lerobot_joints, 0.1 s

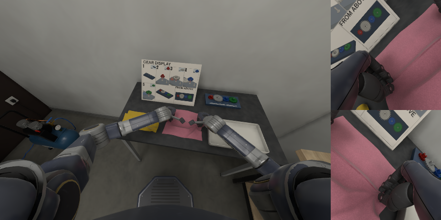R joints 73 44 -105 100 14 -57 46, 486 -226 17, 4 -1 -100, 100 -4 4, 0, tips 16 34 124, 21 48 125, 4 45 125, -13 47 122, -28 49 109. L joints 15 49 -86 76 20 -56 50, 527 -42 16, 3 0 -100, -92 38 -3, 0, tips 16 -31 124, 21 -45 124, 4 -44 124, -13 -47 122, -28 -49 109. Torso joints 635. Base. Head 0 53. Camera 107 0 669, 61 0 -80, 0 -100 0
{"right_j1.pos": 72.6, "right_j2.pos": 43.6, "right_j3.pos": -105.3, "right_j4.pos": 99.7, "right_j5.pos": 14.1, "right_j6.pos": -57.2, "right_j7.pos": 46.4, "right_grip.pos": 0, "right_thumb_x.pos": 15.8, "right_thumb_y.pos": 33.6, "right_thumb_z.pos": 123.9, "right_index_x.pos": 20.7, "right_index_y.pos": 47.7, "right_index_z.pos": 124.8, "right_middle_x.pos": 4.3, "right_middle_y.pos": 45.3, "right_middle_z.pos": 124.9, "right_ring_x.pos": -12.5, "right_ring_y.pos": 47.3, "right_ring_z.pos": 121.8, "right_little_x.pos": -27.7, "right_little_y.pos": 49.1, "right_little_z.pos": 109.0, "left_j1.pos": 15.2, "left_j2.pos": 49.1, "left_j3.pos": -86.4, "left_j4.pos": 76.5, "left_j5.pos": 19.9, "left_j6.pos": -56.1, "left_j7.pos": 50.2, "left_grip.pos": 0, "left_thumb_x.pos": 16.0, "left_thumb_y.pos": -31.2, "left_thumb_z.pos": 123.7, "left_index_x.pos": 20.7, "left_index_y.pos": -45.0, "left_index_z.pos": 123.7, "left_middle_x.pos": 3.6, "left_middle_y.pos": -44.2, "left_middle_z.pos": 124.2, "left_ring_x.pos": -12.9, "left_ring_y.pos": -46.6, "left_ring_z.pos": 121.8, "left_little_x.pos": -28.0, "left_little_y.pos": -49.0, "left_little_z.pos": 109.3, "t1.pos": 635.4, "forward.pos": 0.0, "left.pos": 0.0, "turn_left.pos": 0.0, "pan.pos": 0.1, "tilt.pos": 52.6}

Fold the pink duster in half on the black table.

{"right_j1.pos": 72.6, "right_j2.pos": 43.5, "right_j3.pos": -105.3, "right_j4.pos": 99.4, "right_j5.pos": 14.0, "right_j6.pos": -57.1, "right_j7.pos": 46.4, "right_grip.pos": 0, "right_thumb_x.pos": 16.5, "right_thumb_y.pos": 42.8, "right_thumb_z.pos": 121.4, "right_index_x.pos": 20.0, "right_index_y.pos": 41.6, "right_index_z.pos": 122.8, "right_middle_x.pos": 4.4, "right_middle_y.pos": 44.1, "right_middle_z.pos": 124.0, "right_ring_x.pos": -12.5, "right_ring_y.pos": 48.0, "right_ring_z.pos": 121.8, "right_little_x.pos": -27.7, "right_little_y.pos": 49.6, "right_little_z.pos": 109.0, "left_j1.pos": 15.1, "left_j2.pos": 49.2, "left_j3.pos": -86.2, "left_j4.pos": 76.4, "left_j5.pos": 20.0, "left_j6.pos": -56.0, "left_j7.pos": 50.1, "left_grip.pos": 0, "left_thumb_x.pos": 16.1, "left_thumb_y.pos": -40.2, "left_thumb_z.pos": 121.4, "left_index_x.pos": 19.9, "left_index_y.pos": -41.0, "left_index_z.pos": 122.2, "left_middle_x.pos": 3.9, "left_middle_y.pos": -43.5, "left_middle_z.pos": 123.7, "left_ring_x.pos": -12.9, "left_ring_y.pos": -46.6, "left_ring_z.pos": 121.8, "left_little_x.pos": -27.9, "left_little_y.pos": -49.7, "left_little_z.pos": 109.3, "t1.pos": 635.2, "forward.pos": 0.0, "left.pos": -0.2, "turn_left.pos": 0.0, "pan.pos": 0.0, "tilt.pos": 52.6}
